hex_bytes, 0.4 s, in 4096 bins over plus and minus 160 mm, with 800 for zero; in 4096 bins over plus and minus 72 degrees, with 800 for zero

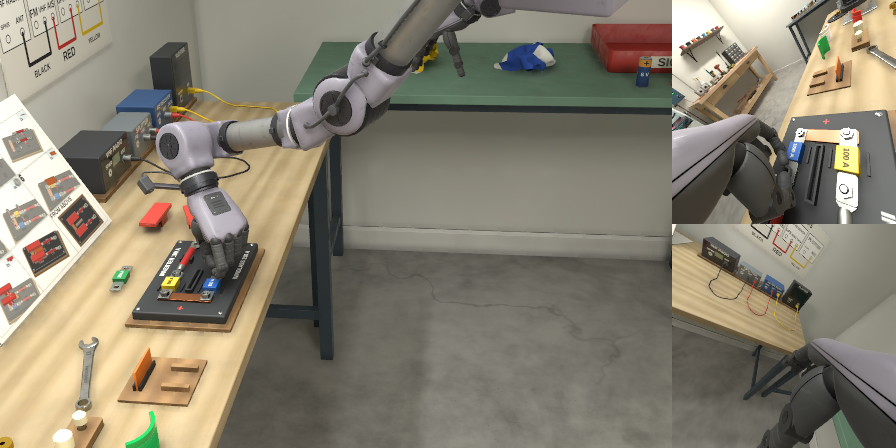R 223 521 1795, 0 100 0, -86 0 50, 96, tips 15 -12 123, 26 105 124, 5 106 125, -16 106 122, -40 102 103. L -217 666 1129, 0 100 0, -59 0 80, 1, tips 15 -34 108, 22 -57 110, 5 -45 63, -12 -43 56, -28 -40 51. Base. Camera 704, -1 46 89, 100 3 0

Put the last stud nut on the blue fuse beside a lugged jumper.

8008008008008008000008008008008008008008008008008008008008008008008217F080D7FC7F7D80FED7FF7D77F18008287DE800800800800800800800800800800800800
